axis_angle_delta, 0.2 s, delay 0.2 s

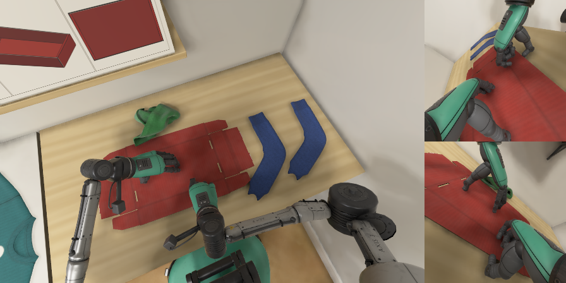R 389 -44 2, 8 -2 -100, 99 -8 8, 23, tips 17 20 107, 17 72 108, 6 44 74, -10 40 66, -21 39 59. L 504 48 15, 1 -3 -100, 0 100 -3, 96, tips 15 10 122, 21 -106 124, 4 -104 125, -13 -107 122, -28 -104 102. Base. Camera 300 -54 676, 35 -14 -93, -38 -93 0

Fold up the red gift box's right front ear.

right position: 0.5 0.1 0.4; rotation: 0.50 -0.41 -0.76 0.2; gripper: 0.7; thumb: 0.1 0.9 -0.3; middle: 0.0 0.0 0.0; ring: -0.1 0.0 0.0; little: 0.1 0.0 0.0
left position: -0.2 0.4 -1.3; rotation: 0.87 0.49 -0.08 2.1; gripper: 8.6; thumb: 0.2 -0.2 0.0; middle: 0.1 0.8 0.2
